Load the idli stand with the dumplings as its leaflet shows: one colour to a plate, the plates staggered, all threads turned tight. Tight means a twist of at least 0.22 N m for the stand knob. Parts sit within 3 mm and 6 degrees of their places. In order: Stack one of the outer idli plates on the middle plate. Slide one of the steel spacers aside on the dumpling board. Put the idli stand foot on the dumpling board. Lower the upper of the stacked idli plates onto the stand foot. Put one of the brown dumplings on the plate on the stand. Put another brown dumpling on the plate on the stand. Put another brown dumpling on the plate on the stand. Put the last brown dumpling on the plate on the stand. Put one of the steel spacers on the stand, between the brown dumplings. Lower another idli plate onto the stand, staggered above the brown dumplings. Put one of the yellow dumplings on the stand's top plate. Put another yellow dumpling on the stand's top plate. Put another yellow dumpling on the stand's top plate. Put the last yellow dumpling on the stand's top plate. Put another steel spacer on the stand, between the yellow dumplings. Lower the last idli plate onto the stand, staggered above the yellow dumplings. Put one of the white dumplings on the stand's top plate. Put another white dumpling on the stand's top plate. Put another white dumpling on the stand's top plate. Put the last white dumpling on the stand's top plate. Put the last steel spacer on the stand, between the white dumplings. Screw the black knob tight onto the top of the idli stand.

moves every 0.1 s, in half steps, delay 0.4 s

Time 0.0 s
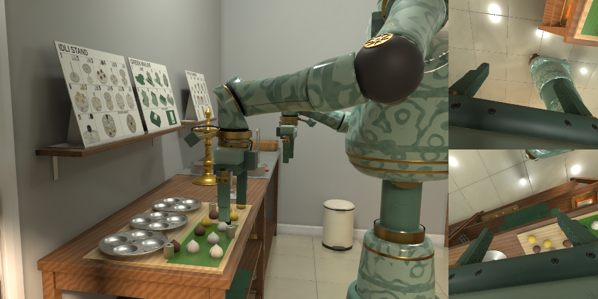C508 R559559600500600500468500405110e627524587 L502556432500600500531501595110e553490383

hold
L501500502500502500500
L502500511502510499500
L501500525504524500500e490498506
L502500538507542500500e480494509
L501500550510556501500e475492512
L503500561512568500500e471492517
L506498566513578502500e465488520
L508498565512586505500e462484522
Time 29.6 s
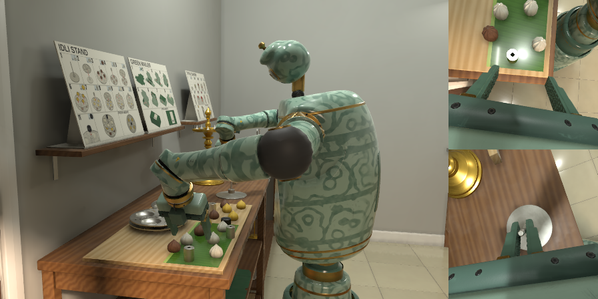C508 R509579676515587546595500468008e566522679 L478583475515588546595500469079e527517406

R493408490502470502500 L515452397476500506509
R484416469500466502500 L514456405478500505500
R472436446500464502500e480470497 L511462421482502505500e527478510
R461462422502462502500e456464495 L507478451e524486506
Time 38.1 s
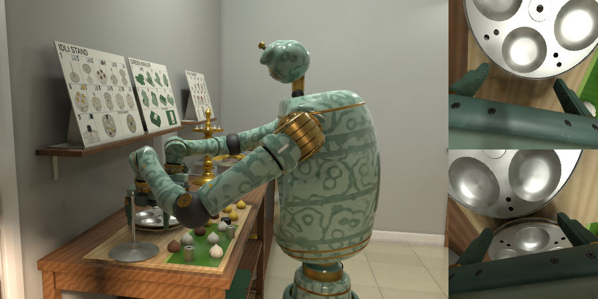C508 R449604589494599484598503479109e509550643 L438603542502599517598502479110e479568478

R495498492
R497496490 L507498512
hold
R499494490 L509496511
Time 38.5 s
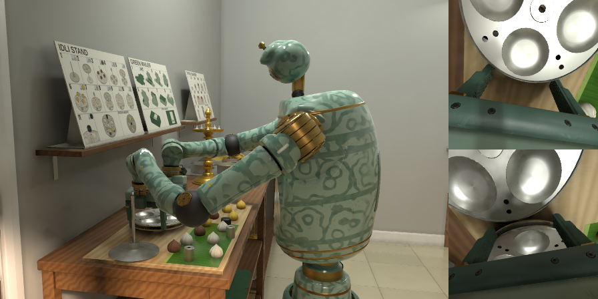C508 R450605589497599484598499479096e508550642 L438604542503599516598500479095e479568479

R503480488 L513482511e500500504
R509462487 L517462509e494490498
R515438485 L522438507e483474489
R519422483 L524422504e477460483
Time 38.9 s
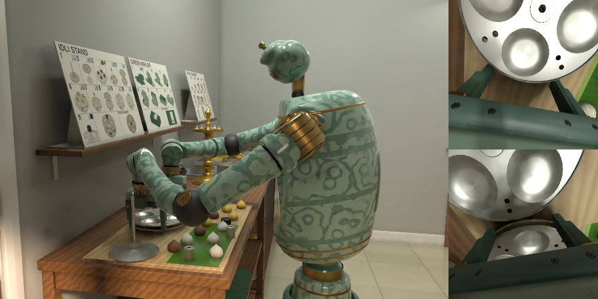C508 R449605589497599485598500479096e508549642 L437604543503599515598500479096e478568479

R516414473496506500500 L514414499504508500500e473450486
R512412463496512500500 L499412492504516498500e473442488
R509412457496516500500 L491412487504518498500e473438490
R507410453496518500500 L489412485504518498500e477436489
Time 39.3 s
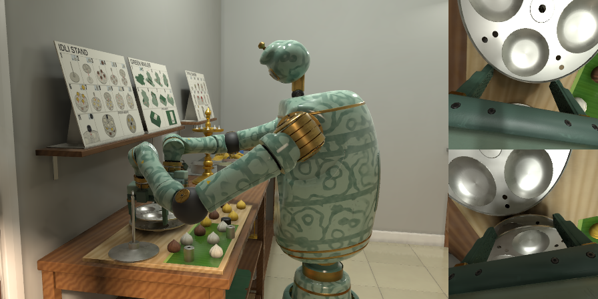C508 R452596588496599485598500479096e507544645 L440596542503599515598500479096e475563476

R509410453496518500500 L489412487504520498500e479428487
R509412453496516500500 L491412487504520500500e481424485
R507418455496514500500 L493418488504518500500e485428487
R506430462496512500500 L494430492504516498500e491434491
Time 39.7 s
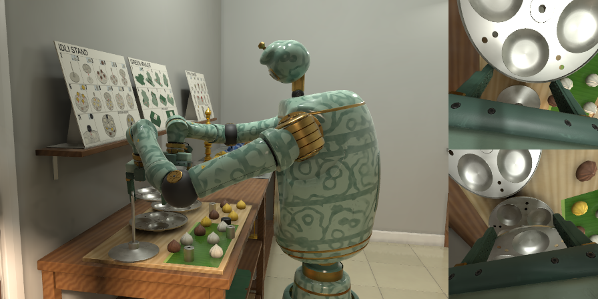C508 R454581584495599485596501471096e505538644 L439580539504599515596500472096e471553474

R502456474 L500456502e496458496
R499480484496502502500 L506482508
hold
R497496490496498502500
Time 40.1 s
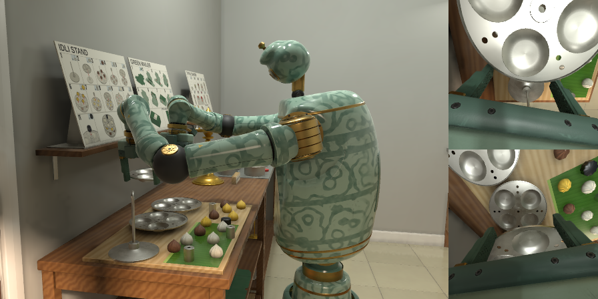C508 R456564576493599486591500459096e501528639 L435563533506599513592500460096e467537470

L509496511
R497498484 L508496505
R492500462 L503498484
R488502437 L497500458
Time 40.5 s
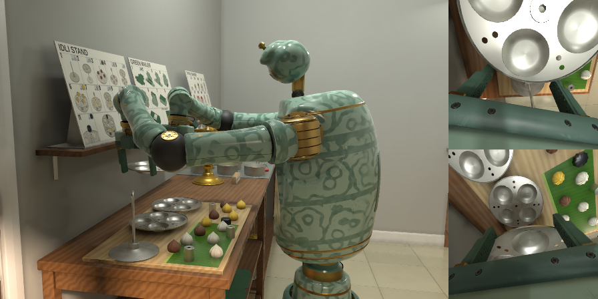C508 R456558574493599487589500455096e500525637 L434558532507599513590499456096e466532469

R483502419 L492502440e513498447
R482502411 L492502432e516496443
R482502409 L492502430
R482502409496498504500 L492504430
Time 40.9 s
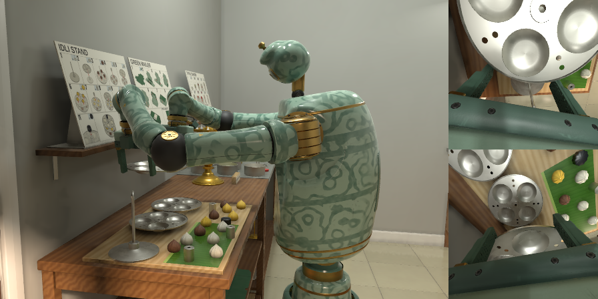C508 R456559572493599486589500455096e499525636 L433558530507599513590499456096e467531467

R480502409 L490504431
R480502409 L490502431502500500500
R482502409 L492502430
R482504413 L492504432
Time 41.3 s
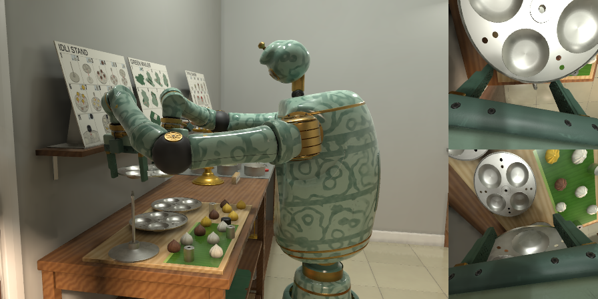C508 R452560554494599486589499455096e493525618 L430559512507599514590500456096e471531453

R483508423 L492508442e516498469
R486512437 L495512458
R491514458 L499516480
R496514476 L504516498
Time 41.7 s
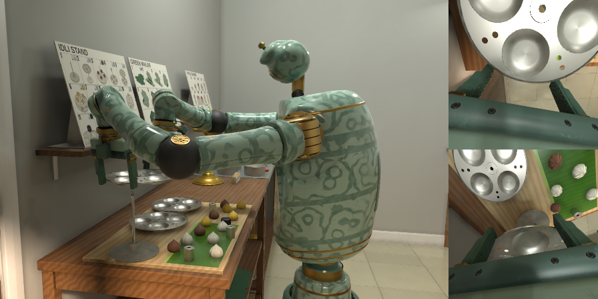C508 R448561537494599486589499455096e491523601 L426560495506599513590500456096e475532444

hold
R497502490496498504500 L507502512
L507498512
hold
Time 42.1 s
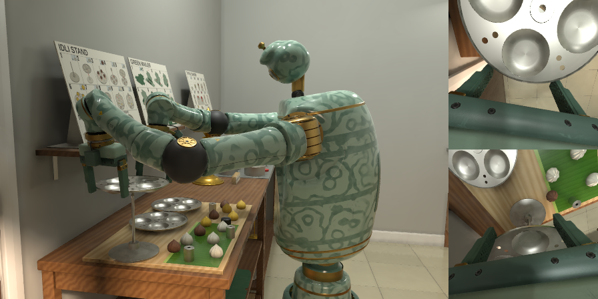C508 R446564527494599486589499455096e491524592 L424563485506599513590501456096e478533441

hold
R502496494 L511498515
R506498494 L513500515
R504502494 L511504515
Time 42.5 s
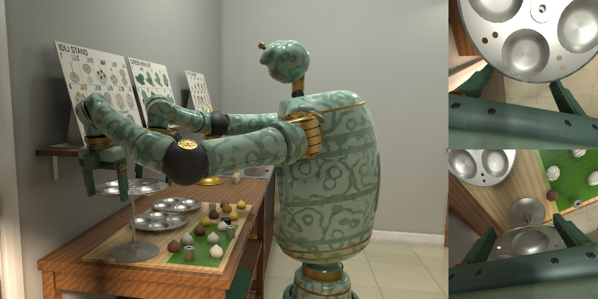C508 R446565527493599485590499455097e491525592 L424564485506599513590500456096e478533440

R501508492 L509508513
R499512492 L507512514
R499510492 L507512514
R499506492 L507506512
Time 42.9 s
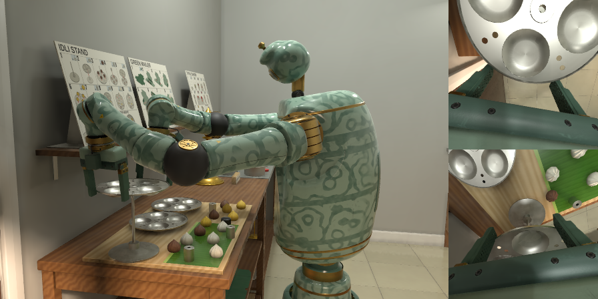C508 R447565527493599485589500455097e491525593 L425564485506599513590501456096e478534440

L507504512
hold
hold
R497500492 L505502512
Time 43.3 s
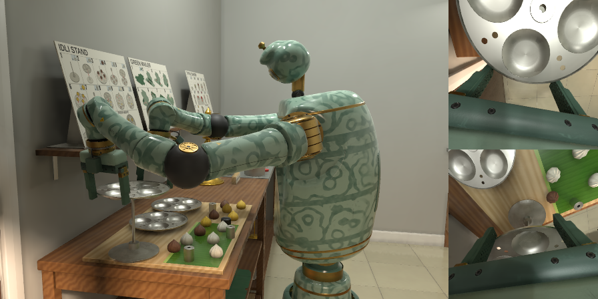C508 R447567527493599485589500455096e491527594 L425566485506599513590500456096e478535440

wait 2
R501500490 L509502509
hold
R499502490 L505502510
R497502492 L503502512
R498502496 L503504514
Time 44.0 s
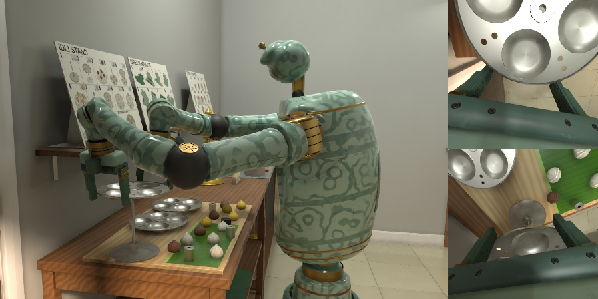C508 R447568527493599485590500456096e491527594 L425566485506599513590500456096e479535440

R498500494
R497500492 L505502512
hold
hold
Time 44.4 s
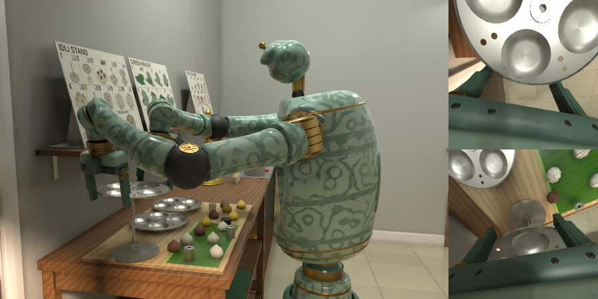C508 R447568527492599485590500456096e491527594 L425567485506599513590500456096e479535440

R499494492 L505496510
R499488492 L505492510
R499488492 L505490510
hold
hold
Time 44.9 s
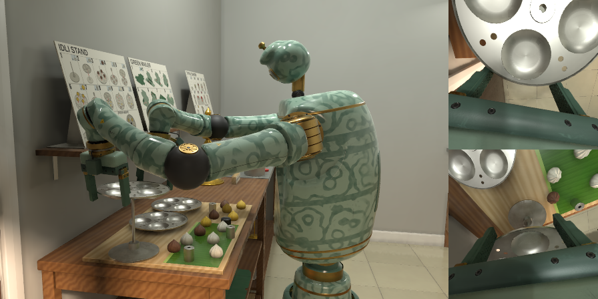C508 R447568527493599485590500456096e491527594 L425567485506599513590500456096e478535440

hold
R497494492500500498500 L505502510504500496500
R497492490500500494500 L503504508505500492500
R497492490500500496500 L503502508505500492500
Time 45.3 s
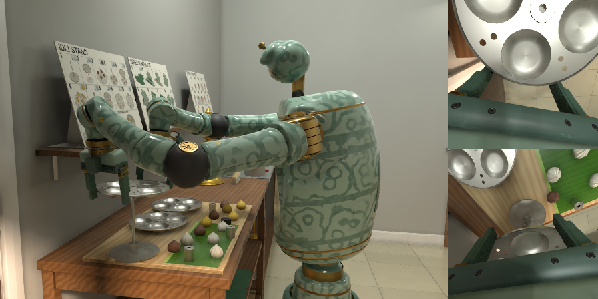C508 R447567527493599485590500456096e491527593 L425566485506599513590500456096e478534440

hold
hold
hold
hold
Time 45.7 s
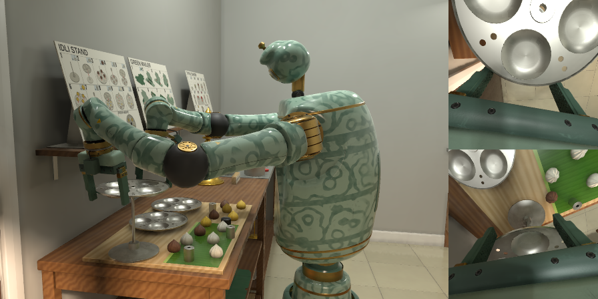C508 R446567526496599486590497456096e491525591 L425566485510598515590497456096e478534441

R500502494 L507504512
R502508494 L507508512
R500510494 L507512512
R499510492 L505512510
R499506492
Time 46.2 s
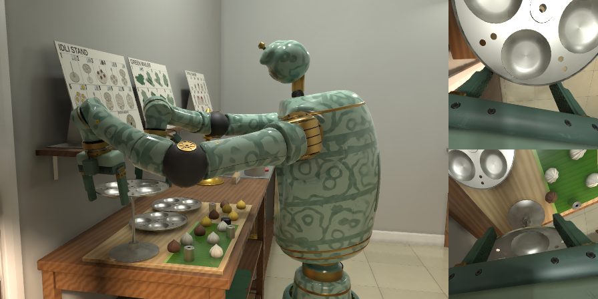C508 R446566527496599487590497456096e491525591 L425566485510598515590497456096e478534441

hold
L507498512
hold
hold
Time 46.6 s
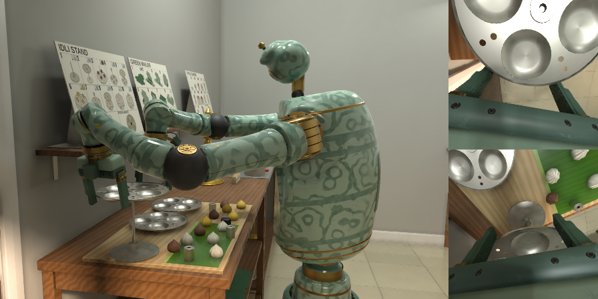C508 R446569527496599486590497456096e491526591 L425569485510598515590497456096e478536441

R500504494 L505506512
R500510494 L505512512
R500514494 L505514512
R499514492 L505512512
R499508492 L507508512
hold
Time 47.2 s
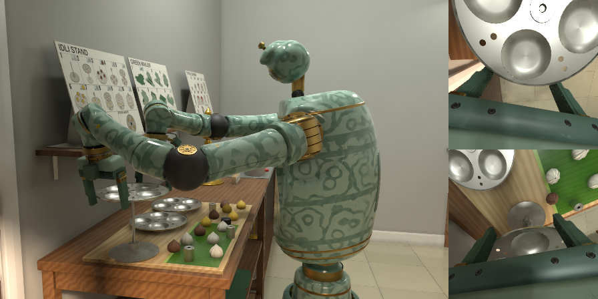C508 R447570527496599486590497456096e491527591 L425570485510598515590497456096e478537441

hold
hold
R500520494 L505520512
R500544494 L505544512
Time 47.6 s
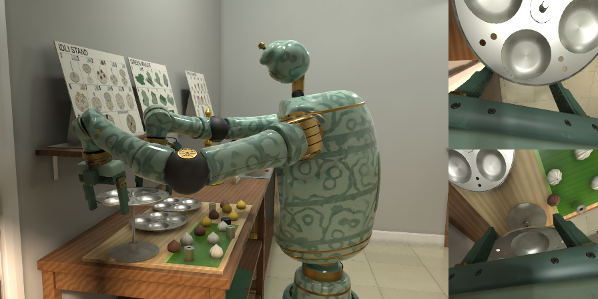C508 R447573527496599487590497456096e491529591 L425573485510598515590497456096e478538441

R498556494 L505558512
R498556494 L505558512
R499556492 L507558512
R500558494 L507558512
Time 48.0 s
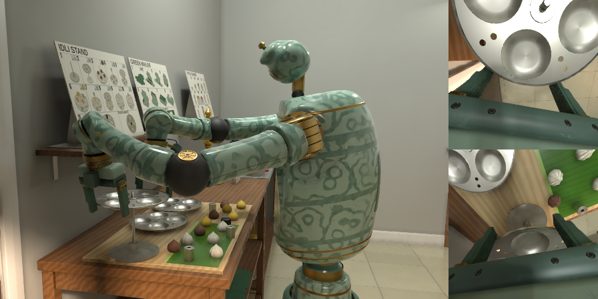C508 R447577527496599487590497455096e492532591 L425577485511598515590497456096e479541441

R498558494 L507560512
R498558494 L507558512e511540511
R497552492 L507554512
R497544492 L507548512
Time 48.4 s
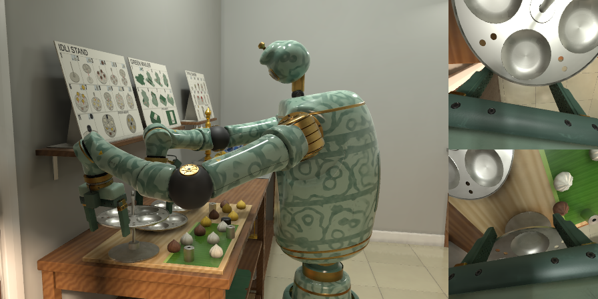C508 R447590527497599486590497456096e493539591 L425590485510598515590497456096e481548442

R498534494 L505536512
R498522494 L505524512
R499510492 L507512512
L507504510
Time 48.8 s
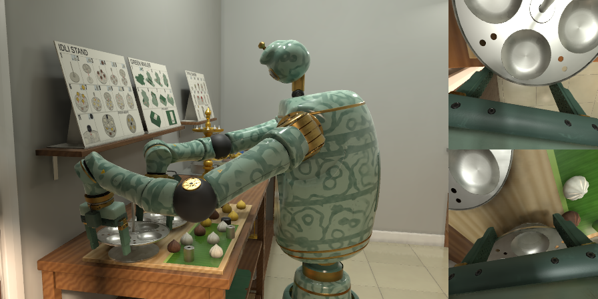C508 R447601527497599486590497456096e494545590 L425601485510598515590497456096e483555443

hold
hold
R500498498498500502506 L502502506502500500506
R502498504498500502514 L500500500502500500514
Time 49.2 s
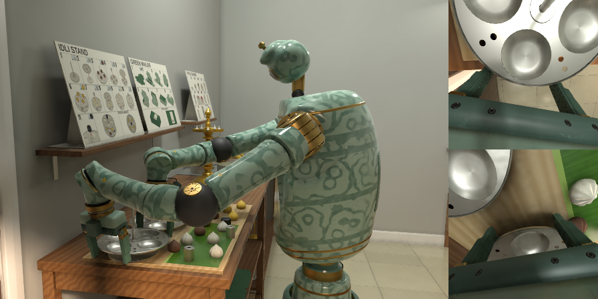C508 R447605527497599486590497456096e495547590 L425604485510598515590497456096e483556444

R507500510 L498500494
R507494514 L495494486
R507470512 L495472490
R509444513 L504448496502500500490
R524440539 L532440502502498500500
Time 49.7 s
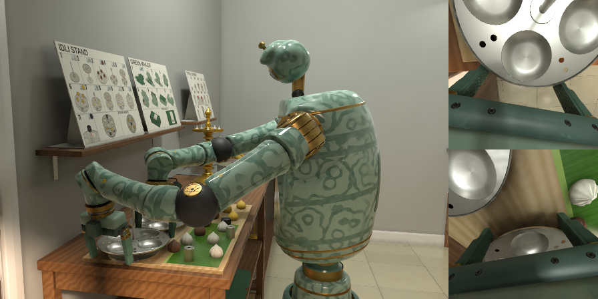C508 R447604527496599486590497456110e495548592 L425605485510598515590497456110e483556444

R542452569 L565448508502496500494
R552468589 L589468510502496500500
R556476595500502500500 L599486514502496498492
R558482594 L600498526504496498500
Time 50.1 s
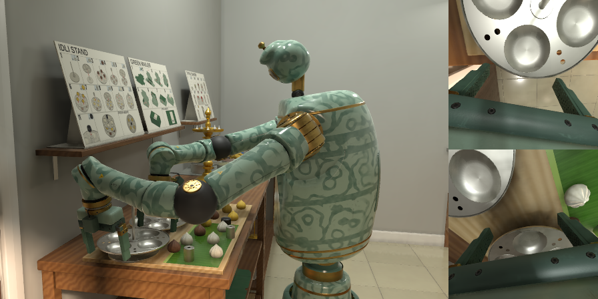C508 R449597530495599485590498456110e493544600 L425598483510598516590498456100e484552440

R558482594 L595500542504496498492
R556482595 L586500559504496498500
R556482595 L575500571504496498494
R558482596 L563500582504496498500
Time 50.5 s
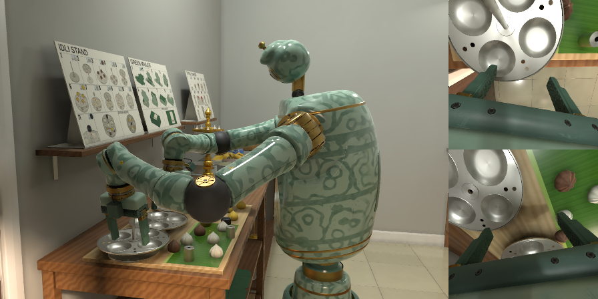C508 R458591546494599485589499455110e495544617 L440592485509598517591499459086e490550431

R558482596 L556500591502496498493
R556482595 L550500593502496498500e463528552
R556482595500502500500 L546498593504496500493e464530560
R556482595 L546498593504496500500
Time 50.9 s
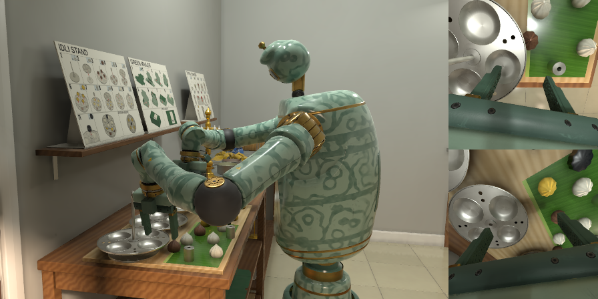C508 R471586568494599485589499455110e506543644 L459592499509598520593500462072e493551429

R556480595 L546498593502496500494
R556480595 L546502593502496500500
R556482597 L542504588504496500495
R558482594 L532518566
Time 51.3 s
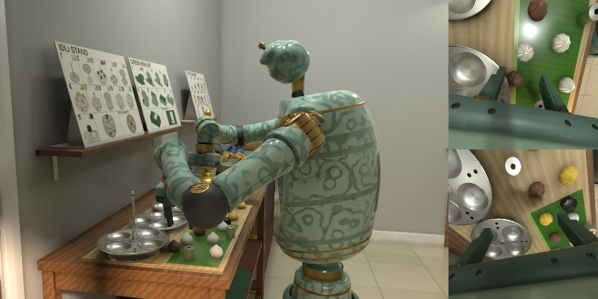C508 R483582588493599485589500454110e522540661 L470593518509597522594500465058e485556441

R558480594 L521530541502498500500e504536536
R556480595500502500500 L511524517
R556482595
R556482595 L500500500
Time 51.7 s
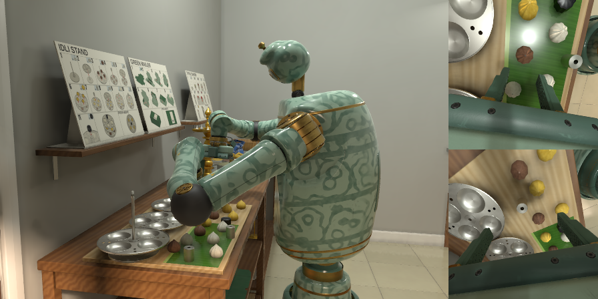C508 R494578608493599485589500454110e544535674 L478593537508597524595500468047e479560456

R556480595
R556480597500500500500
R556480597
R556480595e595470474
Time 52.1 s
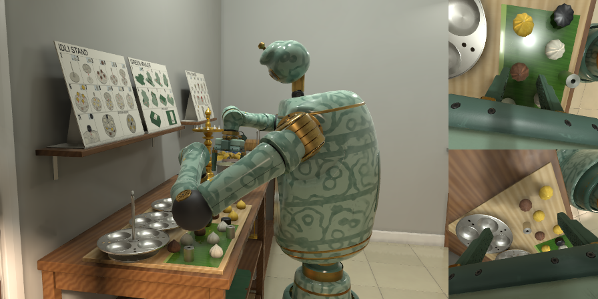C508 R506574628492599485589500454110e571527679 L480597541508597524595500468047e480563458

R556482593502502500500e580478471
R551484585
R545486571
R525490543
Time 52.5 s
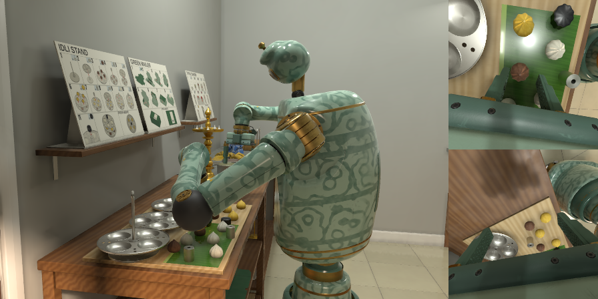C508 R518570648492599485589500454110e594518675 L480597541508597524595500468047e480563458

R509496515500500500500
hold
hold
L498518502
